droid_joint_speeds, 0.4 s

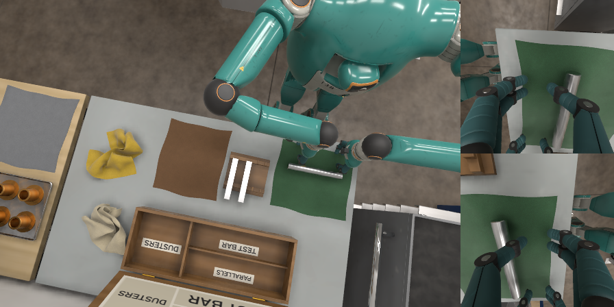R joints 96 48 -87 120 86 -75 -88, 359 -73 886, 0 0 -100, -100 0 0, 31, tips 0 -25 146, 12 24 147, -12 23 147. L joints 98 48 -89 119 -93 74 91, 363 71 884, 0 0 -100, 100 0 0, 30, tips 0 24 146, 12 -23 147, -12 -23 147. Torso joints 469. Base. Camera 577 -295 1804, -16 -3 -99, -20 98 0

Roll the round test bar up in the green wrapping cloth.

[-0.01, 0.01, -0.01, 0.01, -0.02, 0.01, 0.01, 0.75, 0.000, 0.000, 0.000, 0.000, 0.000, 0.000, 0.000, 0.000, 0.000, -0.01, -0.03, -0.01, -0.01, -0.02, -0.01, 0.02, 0.76, 0.000, 0.000, 0.000, 0.000, 0.000, 0.000, 0.000, 0.000, 0.000, 0.000, 0.000, 0.000, 0.000]
